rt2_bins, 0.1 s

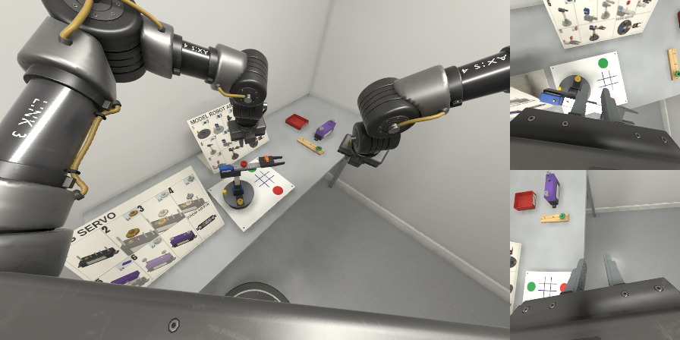R 550 -288 314, 48 -29 -83, -52 -86 0, 32. L 600 84 312, 35 11 -93, 36 -93 3, 24. Base. Head 5 50. Camera 127 8 726, 64 6 -77, 9 -100 0

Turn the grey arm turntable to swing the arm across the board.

0 127 146 119 126 125 140 181 133 146 132 130 122 132 200 128 128 128 128 128
